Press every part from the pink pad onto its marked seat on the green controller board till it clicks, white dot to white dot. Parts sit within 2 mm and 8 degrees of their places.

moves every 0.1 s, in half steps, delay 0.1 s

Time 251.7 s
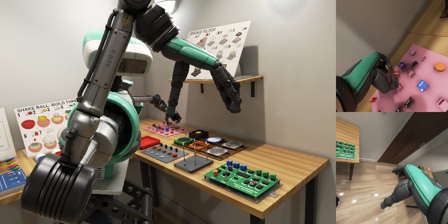C513 R511526367501600500600499506096t515488623i521606624m504606625r487607622l472604602e451549343 L497616668503599510402505483012t517472607i518434608m506457575r490460566l479461559e422555597

L502504500504546502500
L502504500504540502500
L500504500504532502500
L500502502502526500500
L500502500500518500500
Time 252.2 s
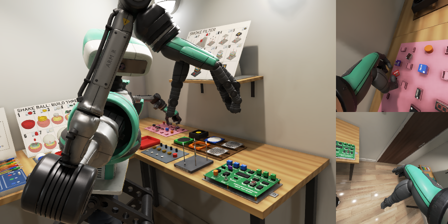C513 R511526367501600500600499506096t515488623i521606624m504606625r487607622l472604602e451549343 L498617668505599512401504516012t517472607i518434608m506457575r490460566l479461559e431555599

L500500500500510502500
L498500500502504502500
L498500500500502500500
hold
L502500500500500500500
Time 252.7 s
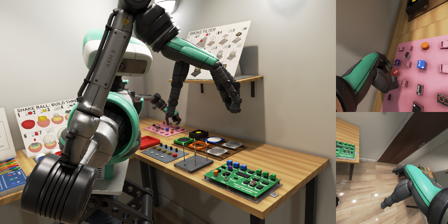C513 R511526367501600500600499506096t515488623i521606624m504606625r487607622l472604602e451549343 L498617668506599511403503524012t517472607i518434608m506457575r490460566l479461559e435553600

hold
hold
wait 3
L496504498
L496510498
L496510500
